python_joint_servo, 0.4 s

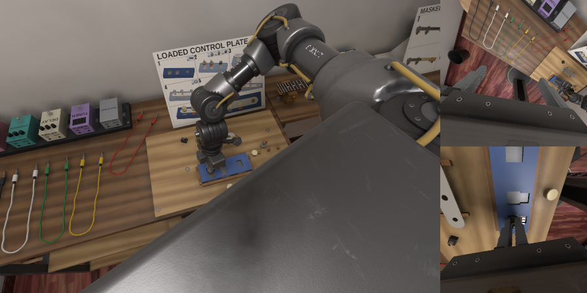R joints 75 30 -118 113 -56 -21 -96, 374 -190 59, -5 10 -99, -99 11 6, 8. L joints 134 20 -131 82 -74 43 143, 577 261 499, 0 0 -100, 0 -100 0, 110. Torso joints 918. Head -36 60. Camera 104 -38 747, 40 -29 -87, -58 -81 0
right.servo_j([1.310, 0.526, -2.061, 1.965, -0.971, -0.372, -1.681])
right.gripper.move(0.008)
left.servo_j([2.331, 0.350, -2.279, 1.427, -1.299, 0.751, 2.493])
left.gripper.move(0.110)
torso.move(0.918)
head.move(-0.621, 1.051)

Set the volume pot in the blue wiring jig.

right.servo_j([1.312, 0.466, -2.079, 1.973, -1.032, -0.433, -1.589])
right.gripper.move(0.000)
